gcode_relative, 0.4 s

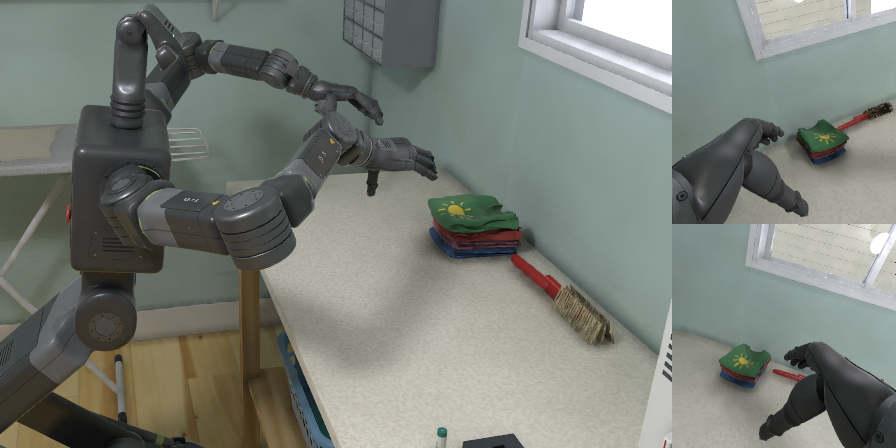R 533 -149 1093, 34 42 -84, 93 0 38, 96, tips 15 -11 123, 21 104 125, 4 104 125, -12 105 122, -28 104 103. L 532 172 1092, 34 -42 -84, -93 -1 -37, 96, tips 15 11 123, 21 -104 125, 4 -104 125, -13 -104 122, -27 -100 105. Base. Camera 65 -1542 1638, 22 89 -40, 97 -23 3

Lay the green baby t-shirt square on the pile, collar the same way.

M2
